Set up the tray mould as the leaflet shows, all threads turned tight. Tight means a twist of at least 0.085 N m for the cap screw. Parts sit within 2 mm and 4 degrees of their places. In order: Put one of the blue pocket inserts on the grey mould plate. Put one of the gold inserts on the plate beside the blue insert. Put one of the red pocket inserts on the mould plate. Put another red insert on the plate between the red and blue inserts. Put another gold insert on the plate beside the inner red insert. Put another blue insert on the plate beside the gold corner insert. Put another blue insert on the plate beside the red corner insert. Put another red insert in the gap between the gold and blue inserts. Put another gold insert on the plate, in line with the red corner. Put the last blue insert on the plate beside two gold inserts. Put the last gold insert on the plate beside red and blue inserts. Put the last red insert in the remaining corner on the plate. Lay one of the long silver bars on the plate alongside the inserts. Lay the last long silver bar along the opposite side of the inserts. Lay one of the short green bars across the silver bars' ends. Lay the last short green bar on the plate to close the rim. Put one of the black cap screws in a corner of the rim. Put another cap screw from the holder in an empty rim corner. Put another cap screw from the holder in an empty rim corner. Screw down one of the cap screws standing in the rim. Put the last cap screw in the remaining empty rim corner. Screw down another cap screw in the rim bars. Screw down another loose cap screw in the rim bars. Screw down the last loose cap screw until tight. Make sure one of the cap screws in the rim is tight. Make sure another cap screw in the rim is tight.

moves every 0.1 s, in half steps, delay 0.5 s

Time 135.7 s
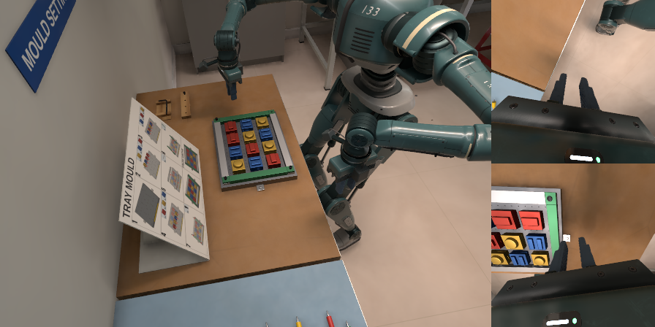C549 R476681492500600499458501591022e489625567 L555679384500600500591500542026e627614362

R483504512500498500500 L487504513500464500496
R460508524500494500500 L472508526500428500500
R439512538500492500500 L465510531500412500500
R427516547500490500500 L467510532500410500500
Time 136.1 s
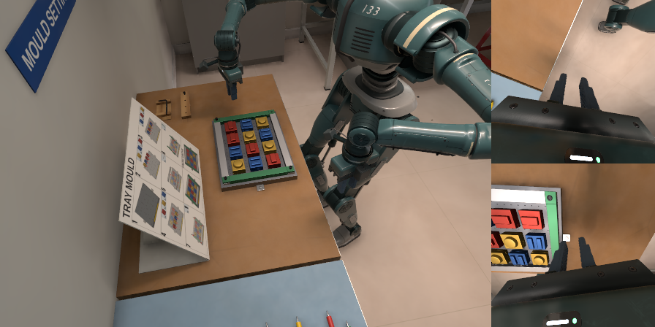C549 R476681492500600499458500591022e489625566 L556679384500600500591500542026e627614362

R416518554500488500500 L467508532500408500500
R410518559500488500500 L465508534500408500500
R406518560499488502500 L465510534500408500500
R407518559499488502500 L465510531500408500500e449516503
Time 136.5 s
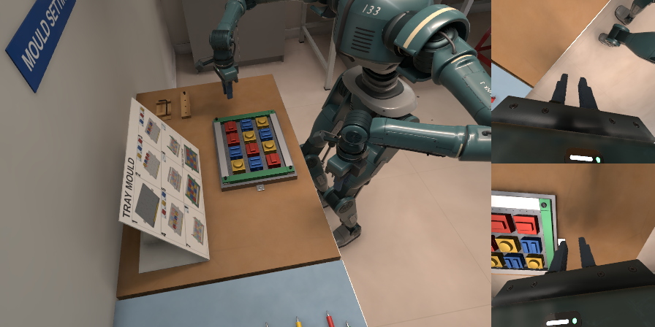C549 R468682497500600499454500589022e490624569 L551680388500600500564500577022e620617361

R411518557502488501500 L465510531500408500500e451516504
R415518555502486501500 L465510534499406502500e451520507
R427518547500488503500 L465510534499406502500e451522510
R440516537500492503500 L467508532500408500500
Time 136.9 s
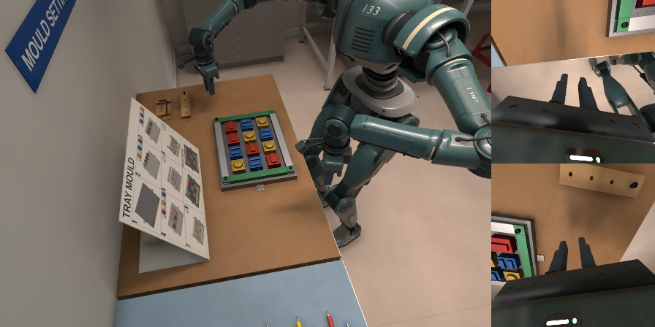C549 R448687509500600499446501584022e491624571 L543682396500600500499500600022e609623361

R457516525500494500500 L467510532500408500500
R474514513500496500500 L467512532500408500500
R489512507 L465512531500406500500
R499508502 L467514532500408500500
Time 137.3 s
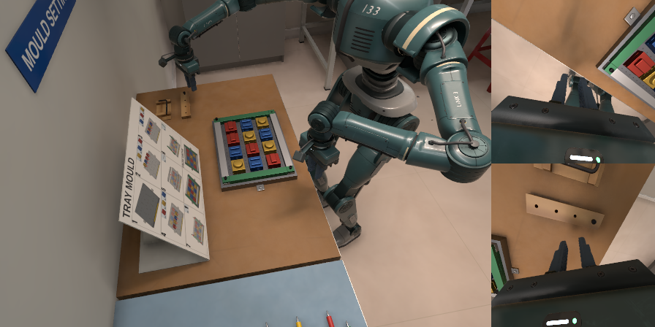C549 R429691521500600499439500579022e489625566 L535684403500600500434500575022e599627362

R500504500 L469518532500408500500e461522520
L472522526500414500500
L481528518500438500500
L492528507499470502500
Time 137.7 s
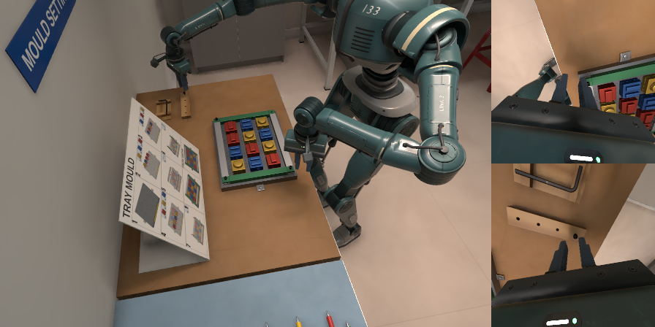C549 R423694525500600499436500577022e488626561 L528687410500600500401500515022e588633366

L499518502499488502500
L500510500
R500500500
hold
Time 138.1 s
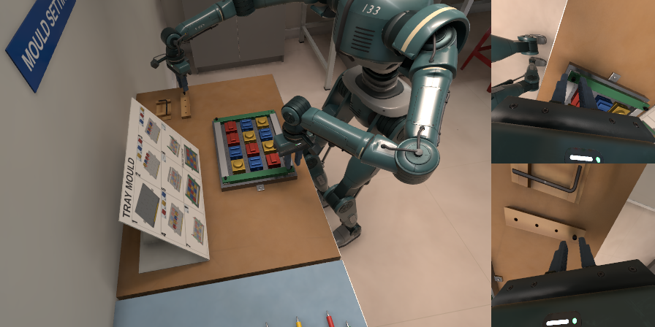C549 R423694525500600499436500577022e488626561 L522692416501600500410500456022e581638370

hold
L500500500
hold
hold
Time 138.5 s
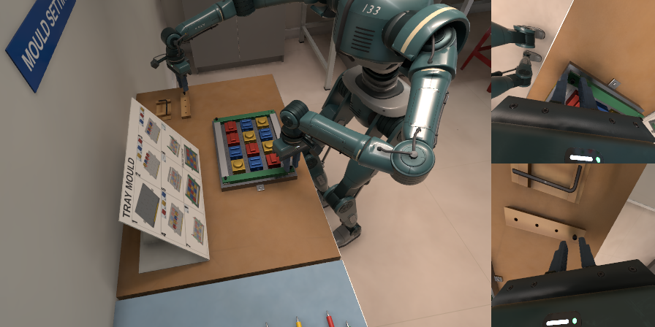C549 R423694525499600499436500577022e488626561 L522695416500600499413500451022e582640371

R498514503
R496528505499500502500
R498530503
R499522502
R498512499
hold
R500500500
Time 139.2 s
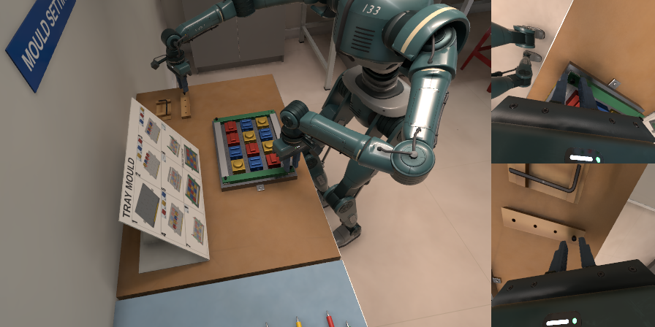C549 R422697526499600499437500577022e488628560 L522695416500600499413499451022e582640371

hold
R500500500500500500478 L500500500500500500478
R500500500
hold
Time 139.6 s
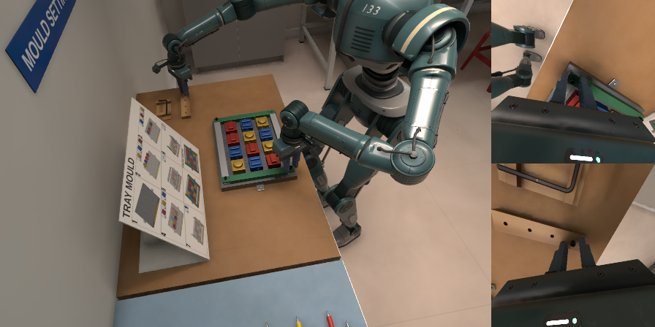C549 R422700526499600499436500577022e488629559 L522695416500600499413499451022e582640371

hold
hold
hold
R500496500 L500500500500508500500
R500480500 L499500502502550501500
